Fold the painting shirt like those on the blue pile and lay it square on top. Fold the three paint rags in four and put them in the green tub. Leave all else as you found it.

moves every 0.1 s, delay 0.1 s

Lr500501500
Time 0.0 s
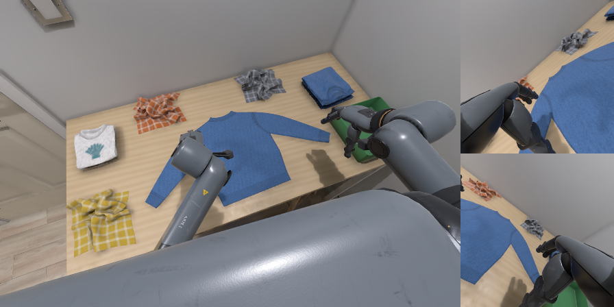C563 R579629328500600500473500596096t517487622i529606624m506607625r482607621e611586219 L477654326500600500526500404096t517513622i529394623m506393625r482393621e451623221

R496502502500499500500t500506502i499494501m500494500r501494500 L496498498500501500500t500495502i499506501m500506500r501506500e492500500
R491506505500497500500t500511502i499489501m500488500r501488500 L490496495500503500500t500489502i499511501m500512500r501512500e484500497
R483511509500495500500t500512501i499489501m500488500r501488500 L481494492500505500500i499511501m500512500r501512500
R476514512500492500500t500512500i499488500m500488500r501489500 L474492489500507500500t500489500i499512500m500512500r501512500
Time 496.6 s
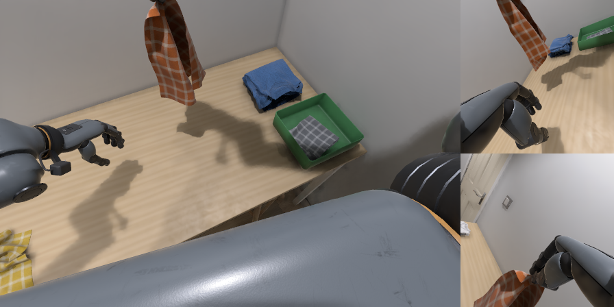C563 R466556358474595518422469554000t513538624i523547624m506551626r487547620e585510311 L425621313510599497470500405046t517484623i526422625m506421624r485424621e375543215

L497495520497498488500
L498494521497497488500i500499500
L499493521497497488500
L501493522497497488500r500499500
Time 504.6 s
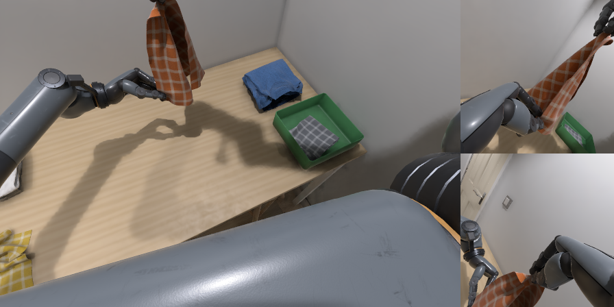C563 R466557358474595518422469554000t513538624i523547624m506551626r487547620e585510311 L455611352593534486485500401000t514461624i524449625m506448626r487452621e388585248

hold
hold
hold
R502500500 L500498499500499501500
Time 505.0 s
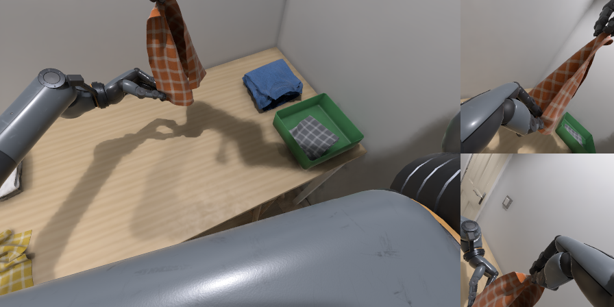C563 R466557358474595518422469554000t513538624i523547624m506551626r487547620e585510311 L455611352593534486485500401000t514461624i524449625m506448626r487452621e388585248

R504501499499500499500 L500497498500499502500
R507502498 L500495496500499504500
R508502498499499498500 L501494495500499505500
R510504499499499498500 L501492495500499506500
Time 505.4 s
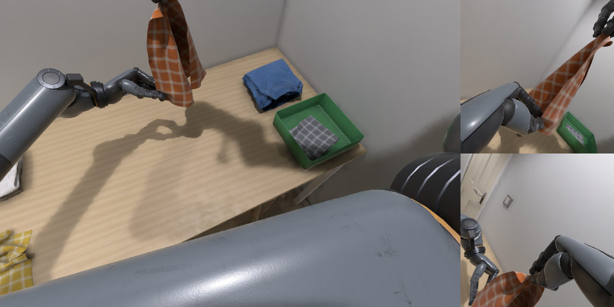C563 R469557358475595517422470554000t513538624i523547624m506551626r487547620e587510310 L455609351592538487486499401000t514461624i524449625m506448626r487452621e385582246

R511504498498499497500 L500491495500499507500e489480497
R513506498498499497500 L500491495499498508500
R514506497498499497500 L501490494499498508500
R514506497497499497500 L501489492500498508500
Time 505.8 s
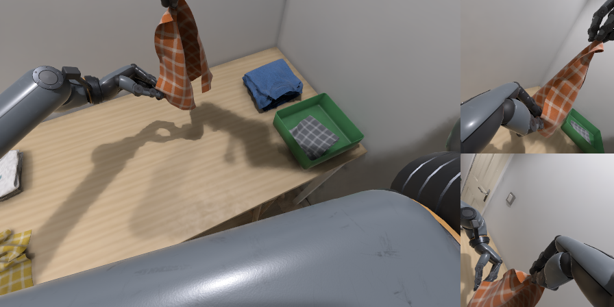C563 R473559357479597515420474554000t513538624i523547624m506551626r487547620e589510308 L455606349588546488488497401000t514461624i524449625m506448626r487452621e382575246

R514506497497499496500 L501489491500498509500
R514507497498499496500i499485493 L501489492500497509500
R514508496498499496500 L501490492500497509500
R514509497497499496500 L501491492499498510500
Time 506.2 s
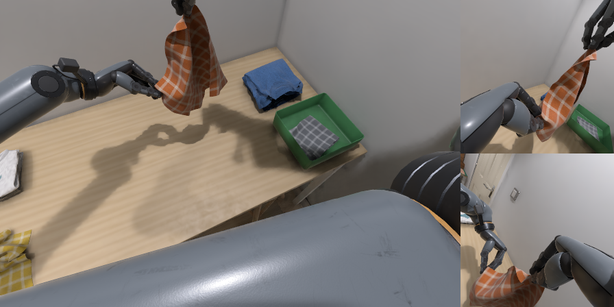C563 R479562356483598511418480553000t513539624i523547624m506551626r487547620e592510306 L455602346581557491492496400000t514461624i524449625m506448626r487452621e378565244

R513508497497499496500 L502491492499498510500
R512509496498499497500 L502492492500498509500
R512509496498498497500 L502492492500498509500
R512509495498498496500 L502493492499498510500
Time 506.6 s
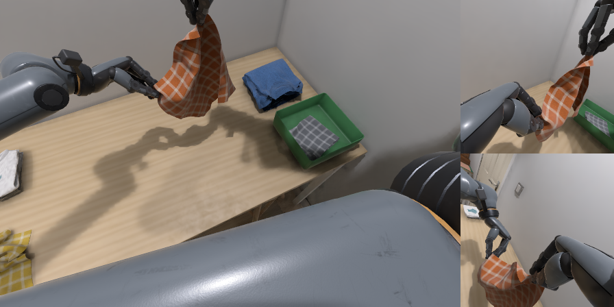C563 R485566354488599508416486553000t513539624i523547624m506551626r487547620e595511304 L456599343573568494497495400000t514461624i524449625m506448626r487452621e376557242

R511509496498499496500e503498496 L502493492499497510500
R510510496497499496500 L502494492500497509500
R510510495497499496500 L502495491499498509500
R510510495497499497500 L502496491498499509500
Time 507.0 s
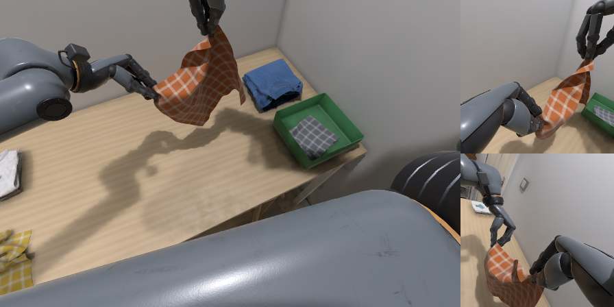C563 R491570352494600503414493551000t513539624i523547624m506551626r487547620e597511303 L456596339561579496502494400000t514461624i524449625m506448626r487452621e376553241

R510511495497499498500 L503496492497499509500
R510511495497499498500 L503496492497498509500
R510512495496499498500 L503496492497498509500
R510512495496499498500 L502496492497498509500
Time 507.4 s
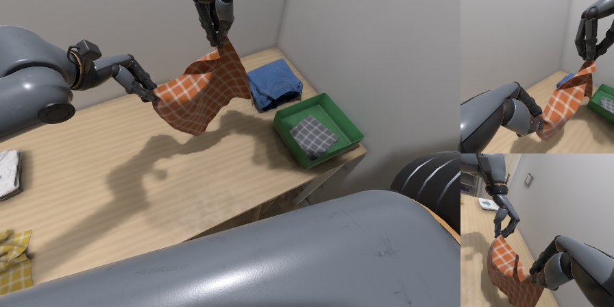C563 R495574350497600499413498550000t513539624i523547624m506552626r487547620e599512302 L457595336552586495505491401000t514461624i524449625m506448626r487452621e376551242

R509512495497499497500 L503496492496498508500
R509513495497499497500 L503496491496499508500
R509514494496499498500 L504496491497499509500
R508514494496498498500 L503497491497498509500
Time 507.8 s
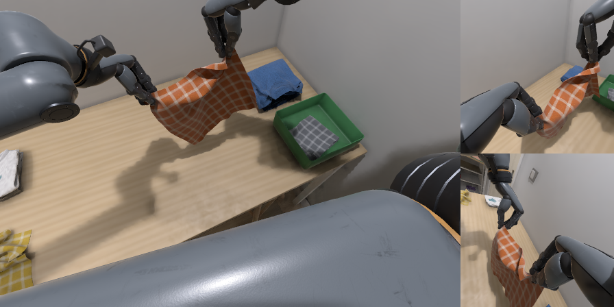C563 R499580347501600494413504549000t513539624i523547624m506552627r487547620e601514301 L457593331539592491510486401000t514461624i524449625m506448626r487452621e377549246

R508514494497498498500 L504497491497498509500e503493512
R508514494497499498500 L503497491496499509500
R508514495497499498500 L503497491496499509500
R507514495496499498500 L504498491497498508500
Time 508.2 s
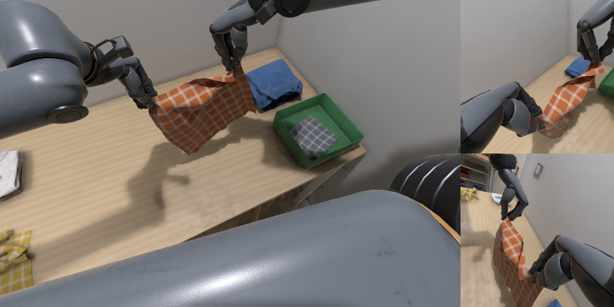C563 R502586345504599489412508547000t513539624i523547624m506552627r487547620e601516301 L458592328528595488514484402000t514461624i524449625m506448626r487452621e378548250

R506514494497499498500 L504499492497498508500
R506513494497499498500 L503499493497499508500
R505512495497499498500 L503499493497499507500
R504510496 L503499494498499506500
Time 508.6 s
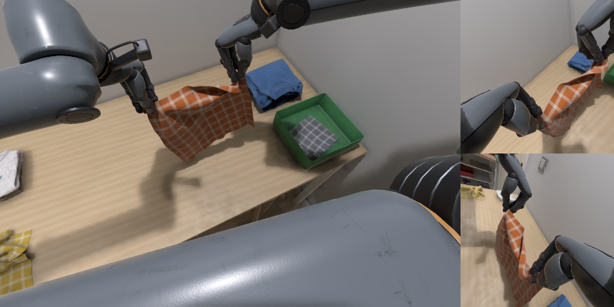C563 R505592342507599484412513545000t513539624i523547624m506552627r487547620e602517301 L459592324517597484519481404000t514461624i524449625m506448626r487452621e380547255

R503509496498499499500 L502499495498499505500
R503507497 L501500495499499504500
R502505498499500499500e499498500 L501500497499499503500
R501502498e498497500
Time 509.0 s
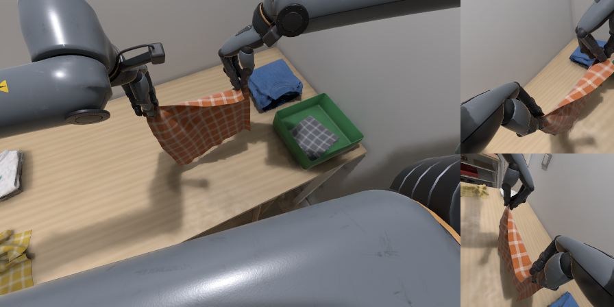C563 R507596341509598482411516543000t513539624i523547624m506552627r487547620e602518302 L460592322510598482522480405000t514461624i524449625m506448626r487452621e382546259

hold
L500500499t506471487
R500500500
hold
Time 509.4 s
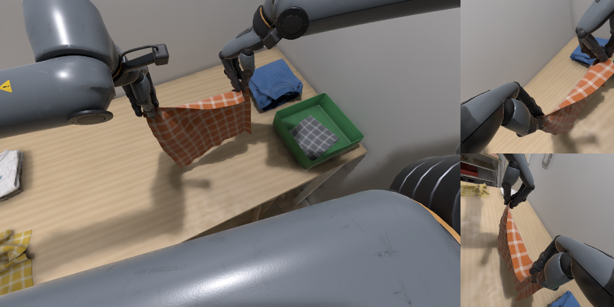C563 R507596340509598481411517543000t513539624i523547624m506552627r487547620e602517302 L460592321509598481523480405000t514461624i524449625m506448626r487452621e382546260

hold
hold
hold
hold
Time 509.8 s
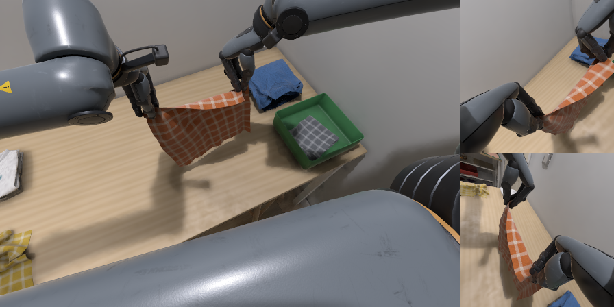C563 R507596340509598481411517543000t513539624i523547624m506552627r487547620e602517302 L460592321509598481523480405000t514461624i524449625m506448626r487452621e382546260

hold
R500504500 L500503500
R500508500 L499506500
R500513502 L498510501500499500500
